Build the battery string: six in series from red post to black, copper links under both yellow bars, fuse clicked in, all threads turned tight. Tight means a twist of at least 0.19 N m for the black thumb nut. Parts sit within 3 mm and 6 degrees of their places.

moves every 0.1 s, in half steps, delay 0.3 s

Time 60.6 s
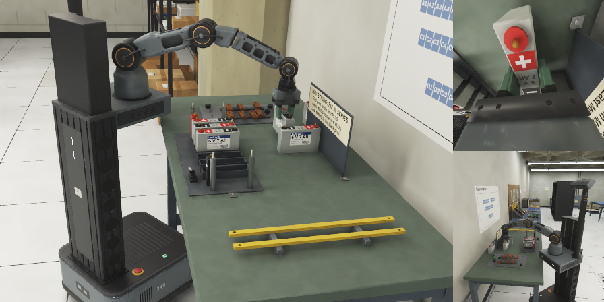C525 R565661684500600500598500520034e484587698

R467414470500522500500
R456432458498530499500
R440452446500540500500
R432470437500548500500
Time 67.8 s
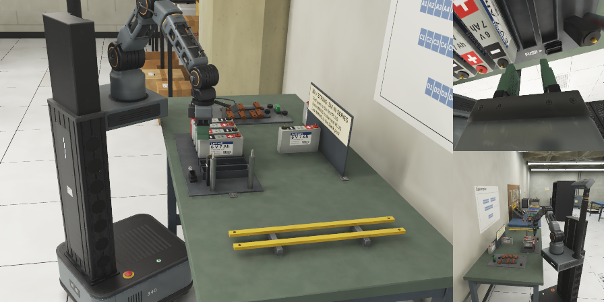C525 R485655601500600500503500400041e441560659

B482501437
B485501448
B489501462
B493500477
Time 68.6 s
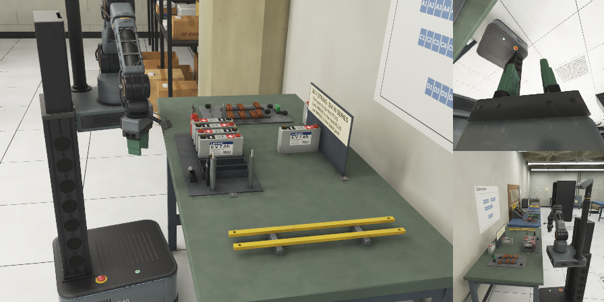C525 R444655574500600500474500403041e419560642

B547499479
B555499475
B562499474
B564499474
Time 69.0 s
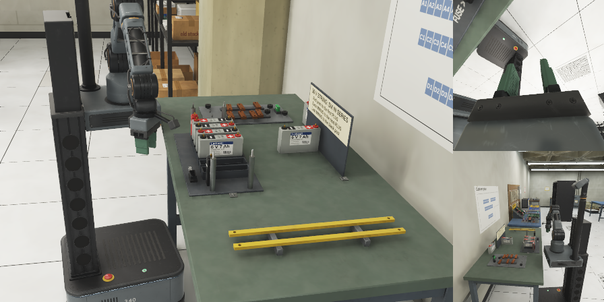C525 R453655577500600500471500404041e430560646

B563498473
B558499475
B551499480
B541499484
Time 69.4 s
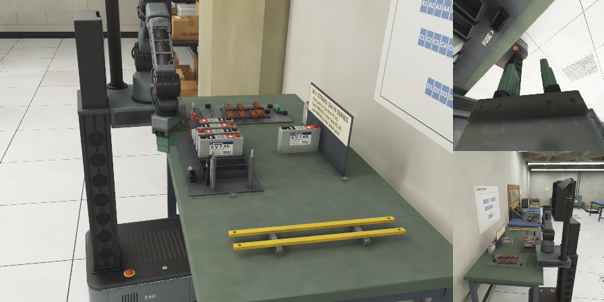C525 R471655582500600500463500407041e452560651

B529499487
B515500495
hold
hold
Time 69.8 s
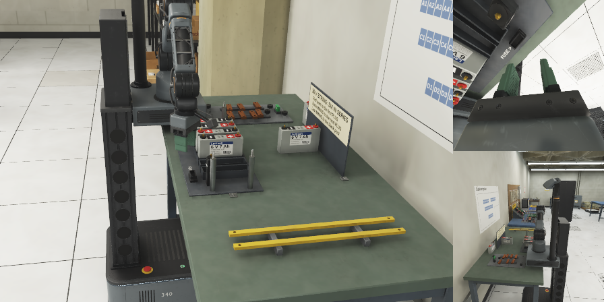C525 R481655583499600500459500409041e467560654

hold
hold
R503500503500500500513
R506498508500502500500
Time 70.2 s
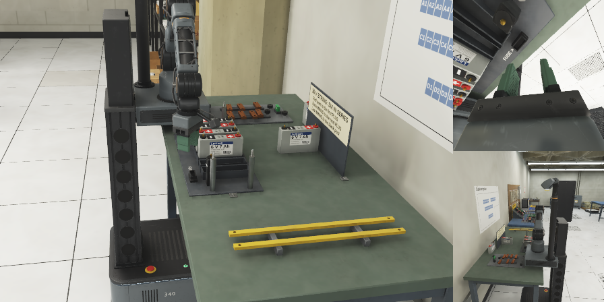C525 R481655584500600500459500409041e468560654

R519494520500504500500
R534490534500508500500
R550484551500512500500
R563482565500514500500
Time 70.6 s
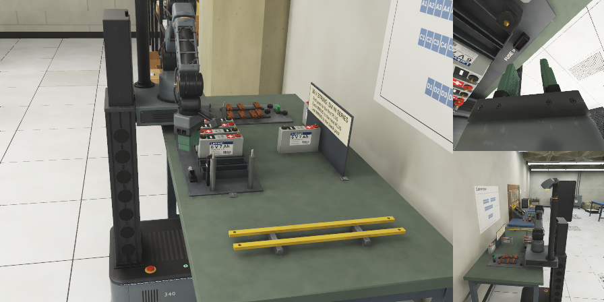C525 R483655585500600500458500409042e468559656

R569478573500516500500
R572478576500516500500
R574478577500516500500
R576478577500516500500
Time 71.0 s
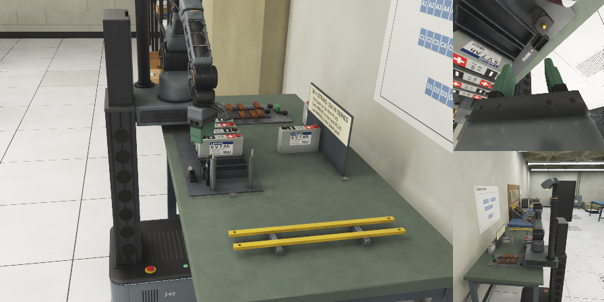C525 R495651599499600500449500414054e473553665

R576478577502516499500
R574478577502516499500
R575480575500518500500
R575480575500518500500
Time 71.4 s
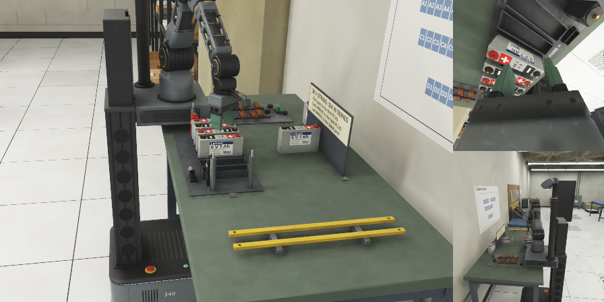C525 R511646615499600500439499421054e477547676

R578478578501516498500
R576478577501516498500
R574478577502516501500
R576478577502516501500
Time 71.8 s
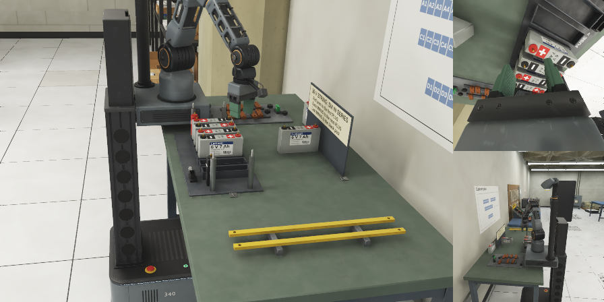C525 R528641634500600499428499430054e480544685

R577478575501516498500
R576478577501518498500
R577478575501518498500
R577478575500516500500
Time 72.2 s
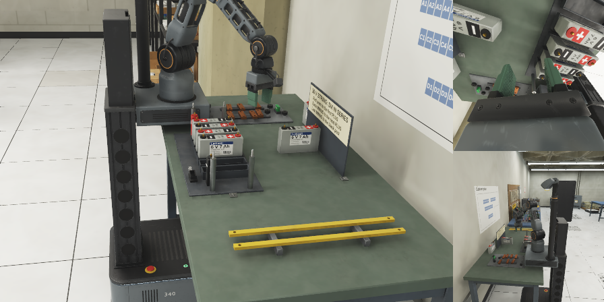C525 R542637649499600500421499438054e483543691

R577478575500516500500
R576478577502516501500
R576478577502516499500
R577480575501516498500
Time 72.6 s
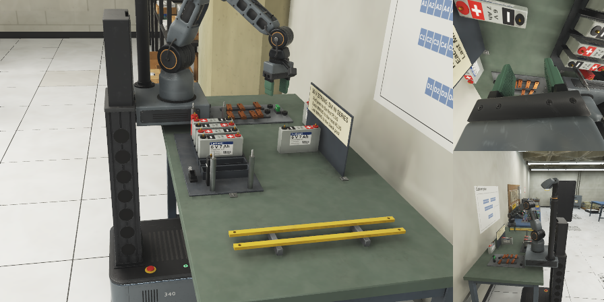C525 R559632667499600499413499450054e488544696

R577482575501516498500
R576486577500516500500
R576490577500518500500
R576496577501518498500
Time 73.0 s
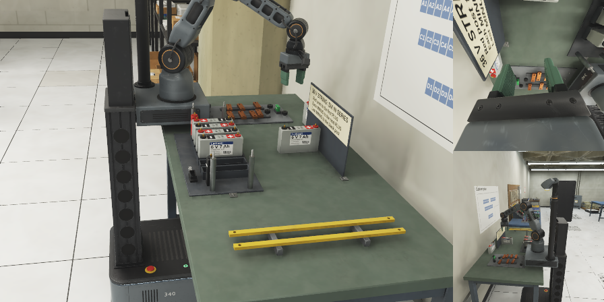C525 R573628682500600500409500459054e496548700

R571508572501516498500
R565520566500514500500
R552544552500510500500
R541564540501508498500
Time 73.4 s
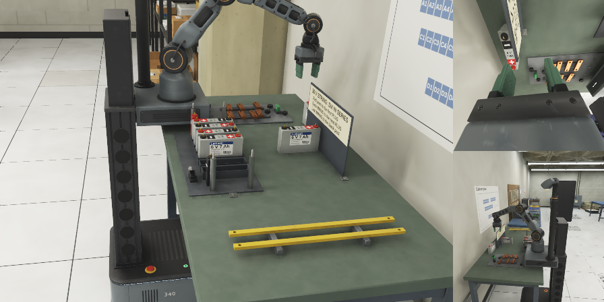C525 R588627699500600500404500471054e507554705

R528582526501506498500
R520588518501504498500
R513580512500504500500
R508558508
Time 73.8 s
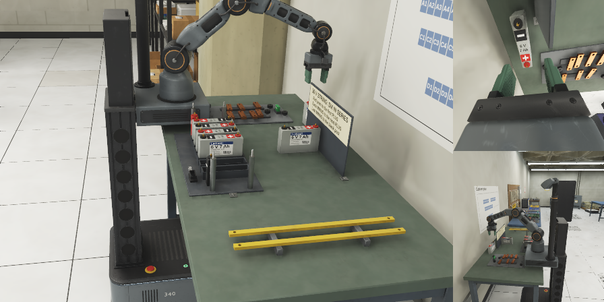C525 R597640708500600500403500478054e517563708

R505534505
R501516502
hold
R500502500
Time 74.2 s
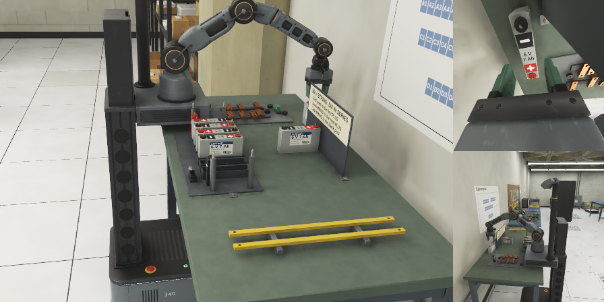C525 R599653710500600499402499479054e522569709

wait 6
R499500498
hold
hold
hold
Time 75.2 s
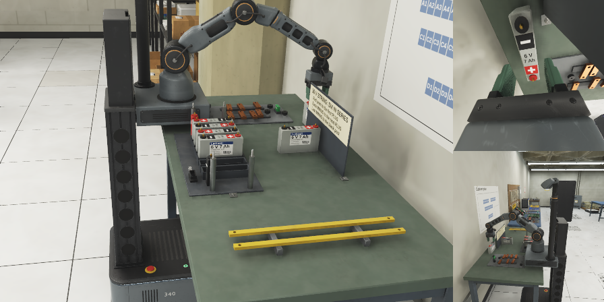C525 R599654710500600499402500479054e522570709

R501504502
R501510504
R499526504
R499542502
R499550502502500499500
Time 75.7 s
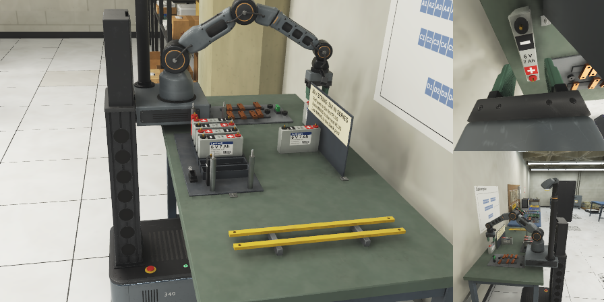C525 R599654710500600500402500479054e522570709

R500550500
R498542499500500500500
R500534500500500500490
R502520501
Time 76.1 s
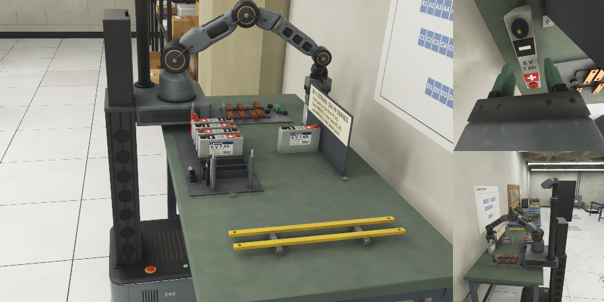C525 R599663711500600500402500479054e525574709

R500508500
hold
hold
R500500500500500500460
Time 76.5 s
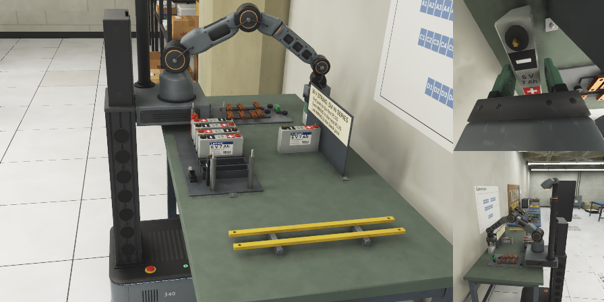C525 R599669711500600500402500479054e526576709

R500500500500500500460
R500500500500500500465
hold
hold
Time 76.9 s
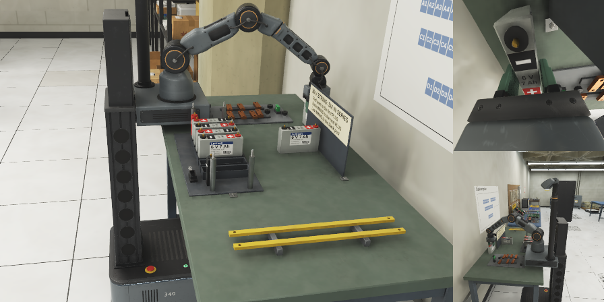C525 R599669711500600500402500479034e526576709

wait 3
R500496500
R500490500
R500470500
R499444498
R499412496
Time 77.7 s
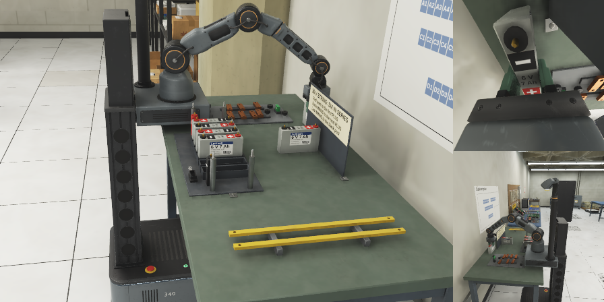C525 R599669711500600500402500479034e526576709

R497388495498498499500
R497376495
R495374496501496498500
R493378494
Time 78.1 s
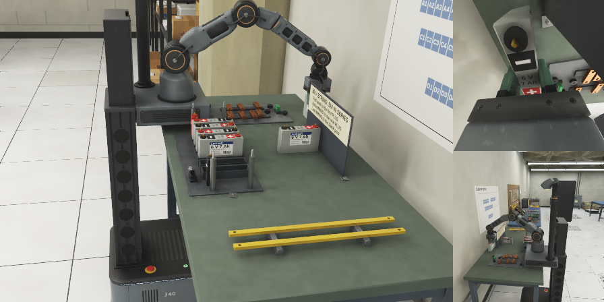C525 R599651710499600500402499479034e522569709

R494380492500498500500
R493382490500496500500
R489388489500494500500
R479404480499490498500
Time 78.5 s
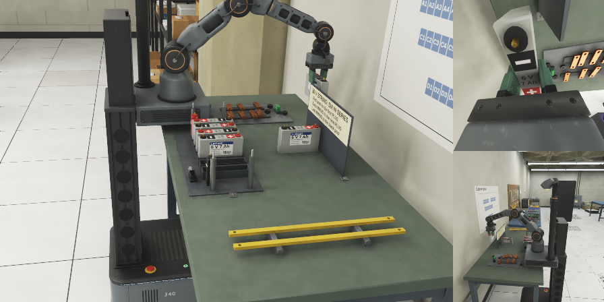C525 R598627709499600500403499477034e515561709

R468422466499484498500
R449448446500478500500
R436468432500472500500
R426486423500466500500
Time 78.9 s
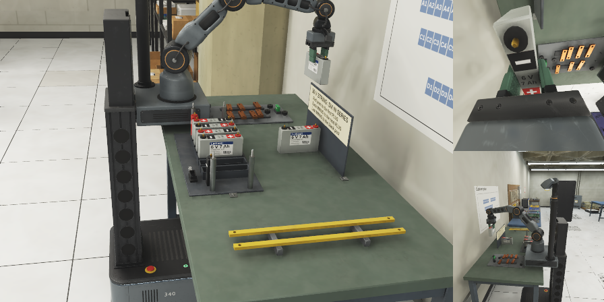C525 R594611704500600500405500469034e509556707

R422494422500464500500
R422502422500464500500
R422508422500464500500
R422514422499464502500
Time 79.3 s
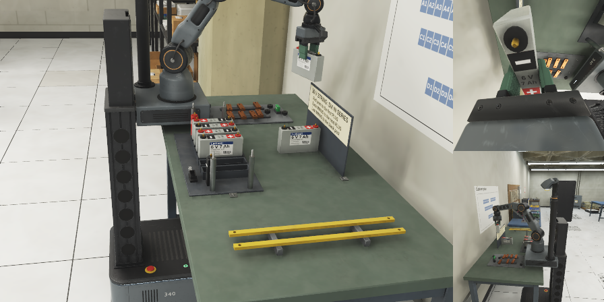C525 R578609687500600500417501445034e496547702

R424520423499464502500
R424522423500464500500
R424522423500466500500
R424522423500466500500
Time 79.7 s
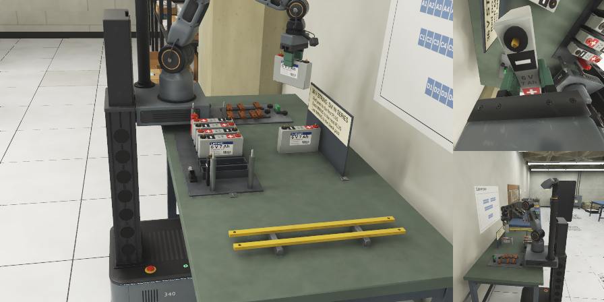C525 R562614670500600500434500425034e486543699

R426524421500464500500
R426524421500464500500
R424522423499464502500
R424522423499464502500
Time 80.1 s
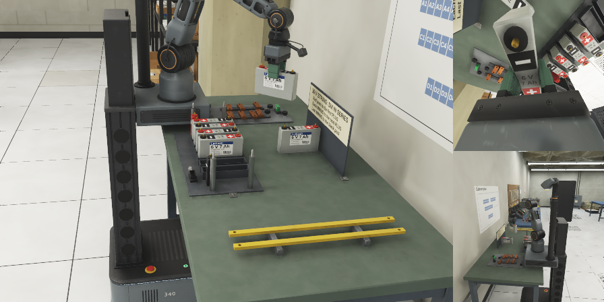C525 R548619655501600501453501412034e479541696

R426524423500466500500
R426524423500466500500
R426524423500464500500
R425524421500464500500
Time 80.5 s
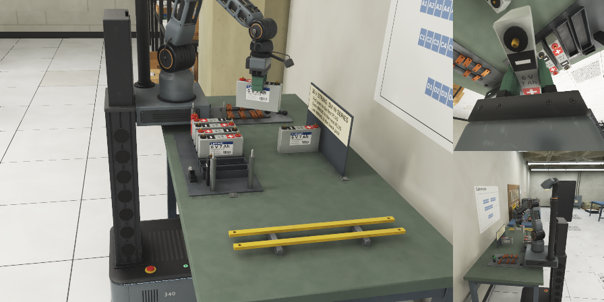C525 R533626638500600501478501402034e476541691

R428528424500466500500
R436538432498470499500
R445550443498474499500
R460564458499480502500
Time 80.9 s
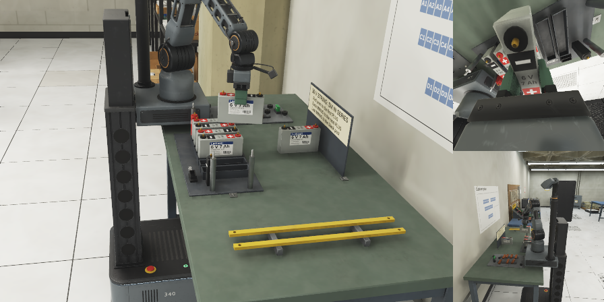C525 R517633621500600501504501400034e475544683

R475572472499488502500
R487568486500494500500
R493554494500496500500
R499530498
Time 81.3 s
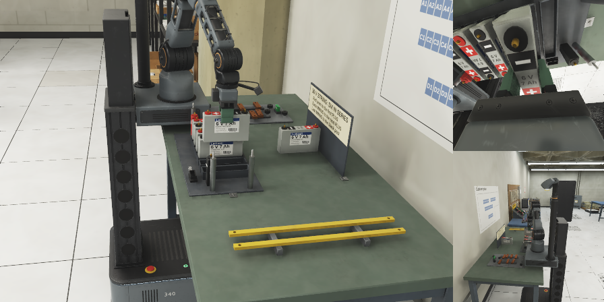C525 R508647611500600500519500402034e476548673

R501510498
hold
R500494500
hold
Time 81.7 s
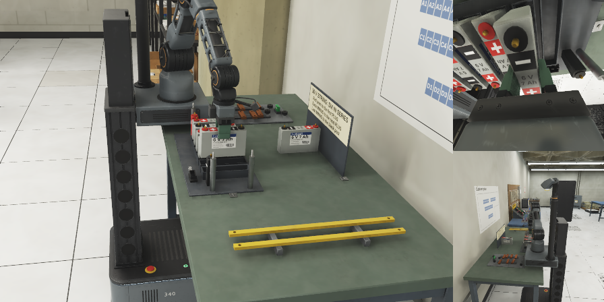C525 R507656610500600500521500402034e478552669

hold
hold
hold
R499492502
R499492504
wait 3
R502494499
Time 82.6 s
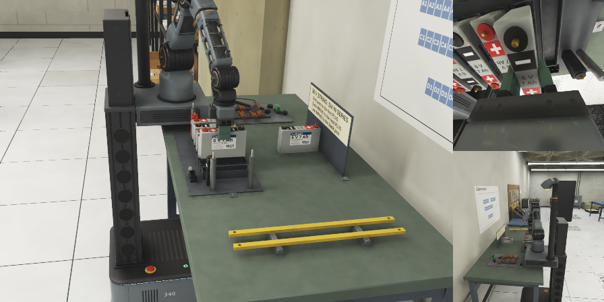C525 R507656610500600500521500402034e478552669

R502498499
R503506497
R503516497
R502528499
R500532500
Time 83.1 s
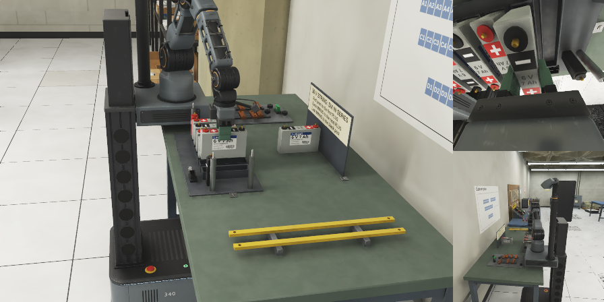C525 R508658610500600500521500402034e478552668

R499530502
R501524502
R499510502501498498500
hold
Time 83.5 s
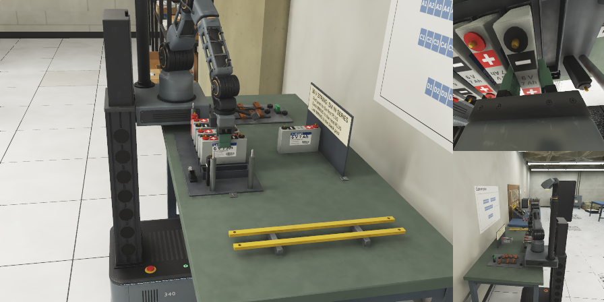C525 R508665609500600500520500402034e480556664

R499494502
R501494502
hold
hold
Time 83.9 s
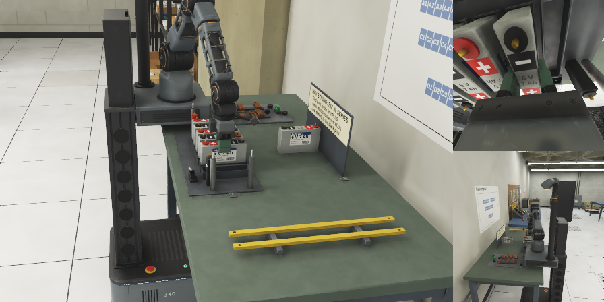C525 R508668609500600500521500402034e481557663

R499500502500500500510
R499500502500500500507
hold
R500500500
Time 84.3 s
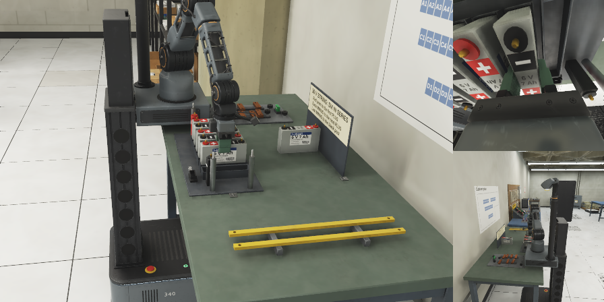C525 R508668610500600499521500402034e481557663

R500500500
R500496500
R499482502
R499464502
